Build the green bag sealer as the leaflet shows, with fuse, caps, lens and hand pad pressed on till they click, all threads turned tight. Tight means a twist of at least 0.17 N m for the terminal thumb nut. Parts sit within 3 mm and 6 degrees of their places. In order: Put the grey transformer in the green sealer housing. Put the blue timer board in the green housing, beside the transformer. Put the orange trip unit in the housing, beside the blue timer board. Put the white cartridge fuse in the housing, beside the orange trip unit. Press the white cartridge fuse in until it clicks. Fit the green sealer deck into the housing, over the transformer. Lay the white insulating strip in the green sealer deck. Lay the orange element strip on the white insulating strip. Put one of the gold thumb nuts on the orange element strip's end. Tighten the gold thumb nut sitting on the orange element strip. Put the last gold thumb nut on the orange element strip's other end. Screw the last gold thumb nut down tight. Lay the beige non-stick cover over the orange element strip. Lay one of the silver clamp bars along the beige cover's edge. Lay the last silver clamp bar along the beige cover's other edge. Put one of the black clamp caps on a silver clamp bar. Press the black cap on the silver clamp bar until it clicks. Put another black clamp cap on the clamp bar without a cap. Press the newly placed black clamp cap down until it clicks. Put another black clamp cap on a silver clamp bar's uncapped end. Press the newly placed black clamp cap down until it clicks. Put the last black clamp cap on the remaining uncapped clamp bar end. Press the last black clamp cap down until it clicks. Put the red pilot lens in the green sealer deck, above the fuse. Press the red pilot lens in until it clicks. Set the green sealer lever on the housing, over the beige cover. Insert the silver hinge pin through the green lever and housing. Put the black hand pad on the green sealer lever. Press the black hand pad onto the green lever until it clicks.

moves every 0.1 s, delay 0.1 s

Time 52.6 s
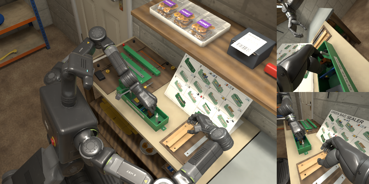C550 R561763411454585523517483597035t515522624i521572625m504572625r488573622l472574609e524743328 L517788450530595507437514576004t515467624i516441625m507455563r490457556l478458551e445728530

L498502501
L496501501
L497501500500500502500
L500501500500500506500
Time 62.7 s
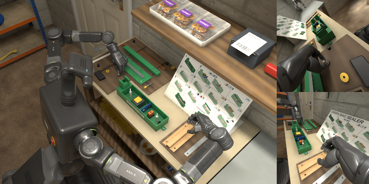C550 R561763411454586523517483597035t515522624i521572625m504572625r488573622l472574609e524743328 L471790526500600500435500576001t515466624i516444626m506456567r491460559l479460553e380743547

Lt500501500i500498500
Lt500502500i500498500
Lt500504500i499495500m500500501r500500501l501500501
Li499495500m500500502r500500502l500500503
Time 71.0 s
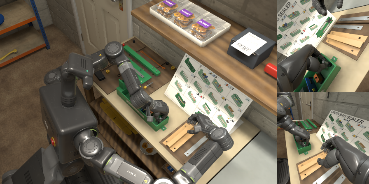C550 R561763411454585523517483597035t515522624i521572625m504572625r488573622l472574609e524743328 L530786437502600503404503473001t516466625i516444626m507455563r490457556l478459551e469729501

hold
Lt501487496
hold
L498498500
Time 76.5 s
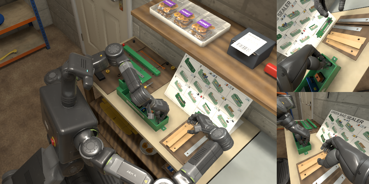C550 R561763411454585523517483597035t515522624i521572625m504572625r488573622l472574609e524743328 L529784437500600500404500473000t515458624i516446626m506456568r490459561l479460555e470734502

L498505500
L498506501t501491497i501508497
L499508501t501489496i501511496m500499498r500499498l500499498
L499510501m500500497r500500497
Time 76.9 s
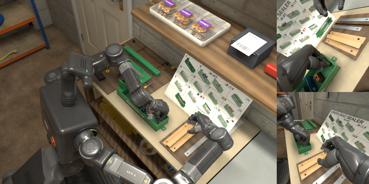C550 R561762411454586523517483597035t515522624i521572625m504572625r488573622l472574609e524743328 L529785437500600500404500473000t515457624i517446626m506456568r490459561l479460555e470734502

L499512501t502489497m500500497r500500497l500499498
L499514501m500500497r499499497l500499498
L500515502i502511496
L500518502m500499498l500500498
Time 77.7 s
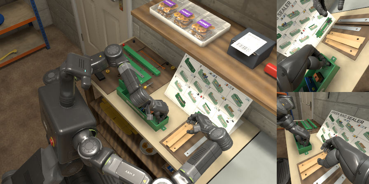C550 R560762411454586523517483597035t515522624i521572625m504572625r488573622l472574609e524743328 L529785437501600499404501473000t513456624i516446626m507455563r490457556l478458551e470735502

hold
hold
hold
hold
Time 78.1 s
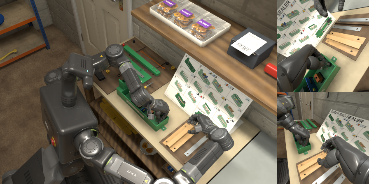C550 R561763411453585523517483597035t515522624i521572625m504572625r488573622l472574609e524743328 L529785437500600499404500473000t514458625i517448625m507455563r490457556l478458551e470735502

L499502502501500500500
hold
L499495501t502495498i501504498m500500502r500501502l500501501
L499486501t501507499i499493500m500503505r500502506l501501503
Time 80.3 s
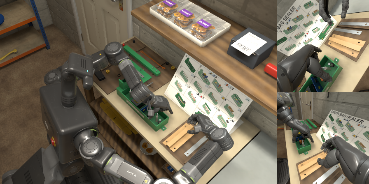C550 R561763411454585523517483597035t515522624i521572625m504572625r488573622l472574609e524743328 L529777437500600500404500473071t515512623i515394624m507456574r490460566l478461559e469731502

R498498501 L494499539500496500500t500486501i500511502e484500528
L492499553500494500500t500488497i500512496e478500535
L490499563500493500500t500489491i500511491e471503542
L489498566500492500500t501487483i501511487e467502541
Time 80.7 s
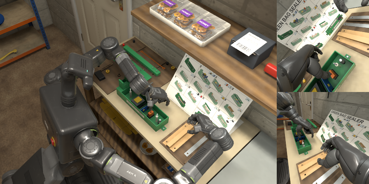C550 R561763411454585523517483597035t515522624i521572625m504572625r488573622l472574609e524743328 L527778454500600500406500467047t515496623i515411624m507456574r490460566l478461559e463731512

L487499567500492500500i502511486e464505540
L484499566500492500500t501490491i502511491e462506537
L481500566501493500500t500494498i500503499e458504535
L478499564501493500500t500496499i500501499m500500499r500500499l500500499
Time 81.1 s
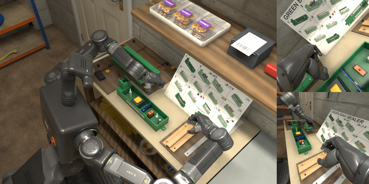C550 R561763411453585523517483597035t515522624i521572625m504572625r488573622l472574609e524743328 L522777481500600500410500457026t516482607i517425608m507456574r490460566l478461559e449733529

L474499563500493500500t500499499i500503499m499500500r500500499l501500500
L471500562500492500500t500497499i500501498r500500501
L469501560500492500500i500504499r500500501l500500501e450504522
L466501559501492500500t500501499i500502499
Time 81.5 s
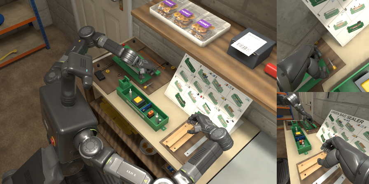C550 R561763411454585523517483597035t515522624i521572625m504572625r488573622l472574609e523743328 L512778506500600500415500448022t516479607i517427608m506456574r490460566l479461559e430735541

L464501557500493500500t500499499i501504498m501500498r500500498l500499499
L462502555500493500500t500499500i500501500m501500500r500500499l501500500
L464503550500493500500t500500501i500502500
L469503543501494500500t501499500i500500501m500500501r500500501l500500501
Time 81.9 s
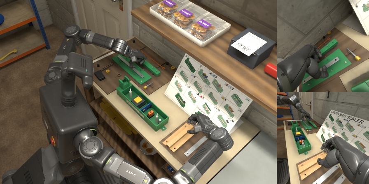C550 R561763411454585523517483597035t515522624i521572625m504572625r488573622l472574609e524743328 L499779527500600500420500441020t516478606i517430607m506456573r490460565l479461559e408738548

L477505532501496500500t500498500i500502500l500500499e471503501
L485509521500497500500t500499500i500499501l500499500
L492511510l501500500
L496512503i500499500l500500501
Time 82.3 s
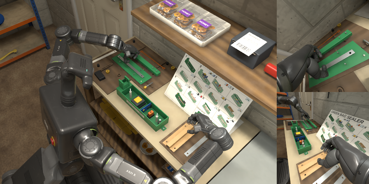C550 R561763411454586523517483597035t515522624i521572625m504572625r488573622l472574609e524743328 L489782541501600500424501435018t517477606i517430608m506456574r490460566l479461559e394740549

L499509500
hold
L500500499
hold
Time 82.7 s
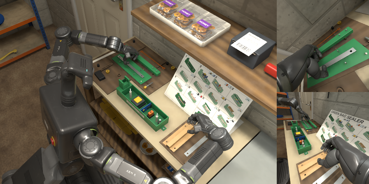C550 R561763411454586523517483597035t515522624i521572625m504572625r488573622l472574609e524743328 L489785542501600500424501435019t517477606i517430607m506456574r490460566l479461560e393741549

hold
L499499500
hold
L499503499
L498510498
L498517497
L498521498500501499500
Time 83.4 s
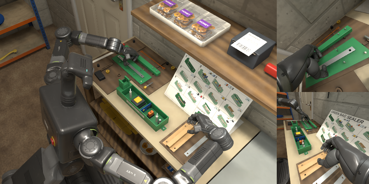C550 R561763411454586523517483597035t515522624i521572625m504572625r488573622l472574609e524743328 L489788541500600500424501435019t517477606i517430607m506456574r490460566l479461560e393742549

L498520498
L498516499
L499509499
L500504500
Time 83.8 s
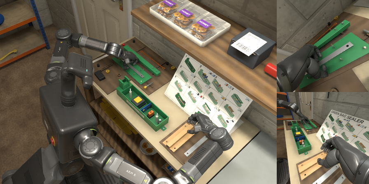C550 R561763411454586523517483597035t515522624i521572625m504572625r488573622l472574609e524743328 L488795540501600500423501436019t517477606i517430607m506456574r490460566l479461560e393745549

hold
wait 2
Lt501495500i501505500
hold
Li500505500
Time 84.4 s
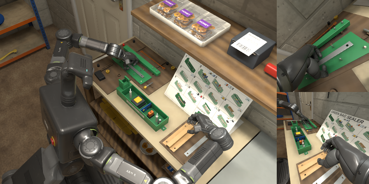C550 R561763411454586523517483597035t515522624i521572625m504572625r488573622l472574609e524743328 L489796540501600500423501436017t517476607i517431607m506456574r490460566l479461560e393746549

Lt500498500i500505500
Li500505500
Lt500498500i500505500
Lt500497500i500505500
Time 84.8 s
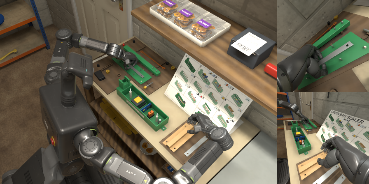C550 R561763411454586523517483597035t515522624i521572625m504572625r488573622l472574609e524743328 L489796540501600500423501436009t517471607i518438608m506456574r490460566l479461560e393746549

Lt500496500i500505500
L499500499t500498499i500502499l500500499
Lt501492496i502507495m500500498r500500497l500500497
L499502500t502487493i503512492m500500497l501500497
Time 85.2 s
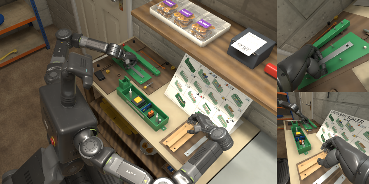C550 R561763411454586523517483597035t515522624i521572625m504572625r488573622l472574609e524743328 L489796540501600500423501436006t517470607i518440608m506456574r490460566l479461560e393746549

Lt502486493i503514492m500500497r500500497
L499501500t501485492i502516491m500500497r500500497l501499497
Lm500500497r500500497
Lm500500497r500500497
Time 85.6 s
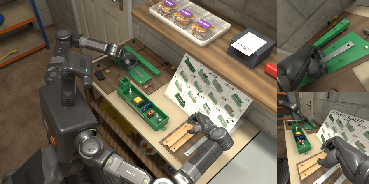C550 R561763411454586523517483597035t515522624i521572625m504572625r488573622l472574609e524743328 L489796540502600500424501436005t518468606i520440608m506456570r490460562l479460556e393746549

Lm500500497r500500497l500500498
hold
Lm500500497r500499497l500500498
hold
L499499500m500500497l500499498
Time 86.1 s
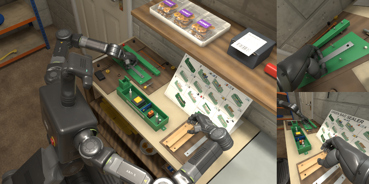C550 R561763411454585523517483597035t515522624i521572625m504572625r488573622l472574609e524743328 L489796540502600500423502436005t518468606i520440608m506456566r490460558l479460553e393746549

L499497500
L498495500m500499498r499499499
L498488500
L499481500
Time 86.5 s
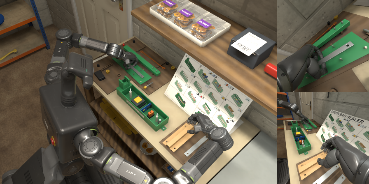C550 R561763411454586523517483597035t515522624i521572625m504572625r488573622l472574609e524743328 L489796540501600500423501436005t518468607i520440609m506455563r490459557l478459551e393746549

L500481499t502485492r500498499l500499500
L499484499
hold
L499495500
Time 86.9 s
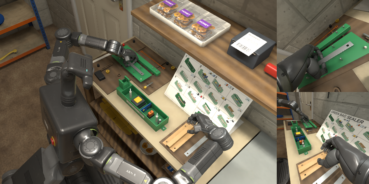C550 R561763411454586523517483597035t515522624i521572625m504572625r488573622l472574609e524743328 L488790540501600500423501436005t518468607i520440609m506455563r490457556l478458551e393744549

hold
hold
hold
hold
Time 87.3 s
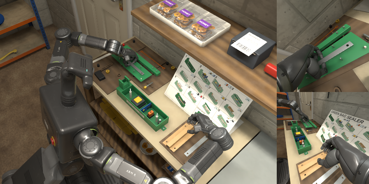C550 R561763411454586523517483597035t515522624i521572625m504572625r488573622l472574609e524743328 L488789540501600500423501436005t518468607i520440609m506455563r490457556l478458551e393744549

L500498499
hold
hold
hold
L501492493
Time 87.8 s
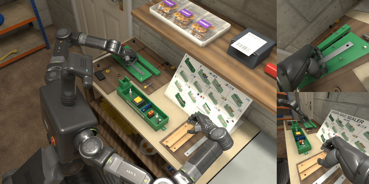C550 R561763411454586523517483597035t515522624i521572625m504572625r488573622l472574609e524743328 L489789540501600500423501436005t518468607i520440609m506455563r490457556l478458551e393744549

L503486485
L506476472
L508470463
L510466457e533482497
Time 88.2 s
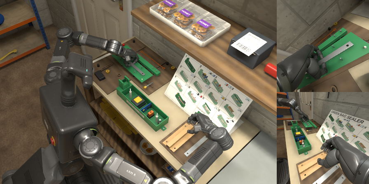C550 R561763411454586523517483597035t515522624i521572625m504572625r488573622l472574609e524743328 L490785535501600500423501436005t518468607i520440609m506455563r490457556l478458551e396742549

L510467455e536480495
L511471452e541480492
L511476450e544482489
L512482448e546482486
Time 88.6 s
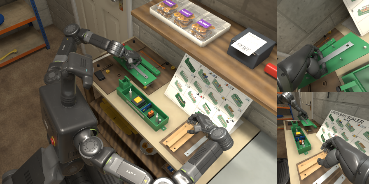C550 R561763411454586523517483597035t515522624i521572625m504572625r488573622l472574609e524743328 L494773517501600501423501436005t518468607i520440609m506455563r490457556l478458551e410735547

L512487447e547483482
L512493447499500501500e548485478
L512495446
L512498446
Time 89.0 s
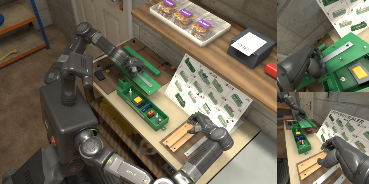C550 R561763411454586523517483597035t515522624i521572625m504572625r488573622l472574609e524743328 L500768495501600500424501436005t518468607i520440609m506455563r490457556l478458551e429728540

L512500445e544484467
L511503448e539479463
L510506453e534485465
L508512462
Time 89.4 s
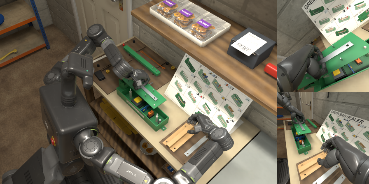C550 R561763411454585523517483597035t515522624i521572625m504572625r488573622l472574609e524743328 L504768476500600500424500435005t518468607i520440609m506455563r490457556l478458551e447722527

L505515474
L502516487
L500512496
L499507500
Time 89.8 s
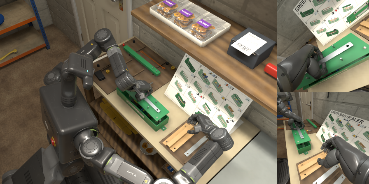C550 R561763411454585523517483597035t515522624i521572625m504572625r488573622l472574609e524743328 L508774462500600500424500436005t518468607i520440609m506455563r490457556l478458551e456723518

hold
L498499500
hold
hold
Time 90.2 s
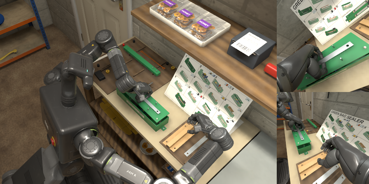C550 R561763411454586523517483597035t515522624i521572625m504572625r488573622l472574609e524743328 L508777461500600500424500436005t518468607i520440609m506455563r490457556l478458551e457724518

hold
hold
hold
L498498501
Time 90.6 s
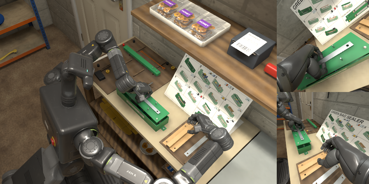C550 R561763411454585523517483597035t515522624i521572625m504572625r488573622l472574609e524743328 L508777461500600500424500436005t518468607i520440609m506455563r490457556l478458551e457724518

hold
hold
hold
hold
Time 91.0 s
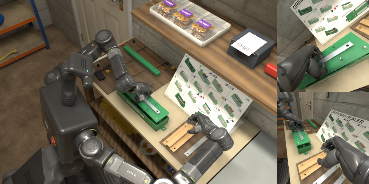C550 R561763411454585523517483597035t515522624i521572625m504572625r488573622l472574609e524743328 L508777462500600500424500436005t518468607i520440609m506455563r490457556l478458551e457724518

hold
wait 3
L499499500
L499501500
L500502500501500499500
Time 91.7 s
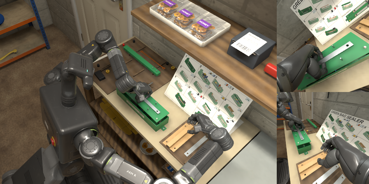C550 R561763411454585523517483597035t515522624i521572625m504572625r488573622l472574609e524743328 L508778462500600500424500436005t518468607i520440609m506455563r490457556l478458551e457724518

L500503500
L500503499
L499502499
L499501500t502486492i502516489
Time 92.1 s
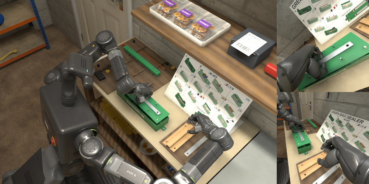C550 R561763411454585523517483597035t515522624i521572625m504572625r488573622l472574609e524743328 L508780461501600501424501436005t518468607i520440609m506455563r490457556l478458551e457725518

L499500500
hold
L499499501
hold
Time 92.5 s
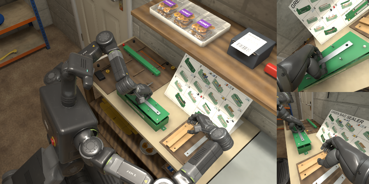C550 R561763411454585523517483597035t515522624i521572625m504572625r488573622l472574609e524743328 L508780461501600501423501436006t518468607i518440609m506455563r490457556l478458551e458726518

L498499501500499500500
hold
L498499500
hold
L499499500
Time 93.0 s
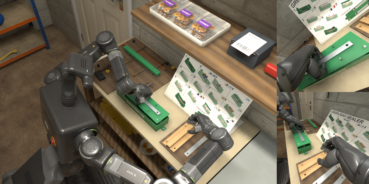C550 R561763411454585523517483597035t515522624i521572625m504572625r488573622l472574609e524743328 L508781461501600501424501435006t518468607i518440609m506455563r490457556l478458551e458726518

L499499500499500499500
hold
L499499501
L498498500
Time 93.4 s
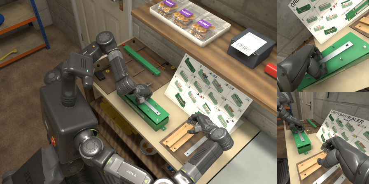C550 R561763411454585523517483597035t515522624i521572625m504572625r488573622l472574609e524743328 L508781461502600500424501435006t518468607i518440609m506455563r490457556l478458551e458727518

L498499500499499499500
hold
L499500500
L499501500
